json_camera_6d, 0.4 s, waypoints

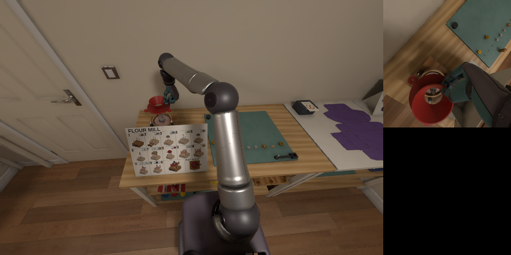R -153 -156 762, -62 56 55, 77 30 56, 0, tips 15 40 124, 23 52 125, 6 50 125, -10 43 55, -22 42 51. Base. Camera 759, 0 -65 -76
{"arm": {"position": [-0.153, -0.156, 0.762], "rotation": [-0.143, -0.773, 0.619, 0.771, 0.305, 0.559], "gripper": 0.000, "thumb": [0.015, 0.040, 0.124], "index": [0.023, 0.052, 0.125], "middle": [0.006, 0.050, 0.125], "ring": [-0.010, 0.043, 0.055], "little": [-0.022, 0.042, 0.051]}, "base": [0.000, 0.000, 0.000]}

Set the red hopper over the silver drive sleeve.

{"arm": {"position": [-0.153, -0.120, 0.806], "rotation": [-0.156, -0.782, 0.603, 0.778, 0.279, 0.563], "gripper": 0.000, "thumb": [0.021, 0.080, 0.100], "index": [0.019, 0.034, 0.116], "middle": [0.003, 0.028, 0.110], "ring": [-0.010, 0.043, 0.055], "little": [-0.022, 0.042, 0.051]}, "base": [0.000, 0.000, 0.000]}
